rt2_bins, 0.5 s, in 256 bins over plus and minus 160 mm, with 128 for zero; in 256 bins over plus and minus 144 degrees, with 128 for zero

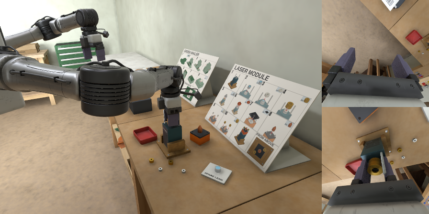R 432 -531 127, 0 0 -100, -61 -79 0, 34. L 441 -80 330, 0 0 -100, 0 -100 0, 94. Base. Camera -128 -963 495, 69 60 -40, 63 -77 -6

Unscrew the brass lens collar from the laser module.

0 128 129 128 128 128 103 121 128 128 128 128 128 128 0 128 128 128
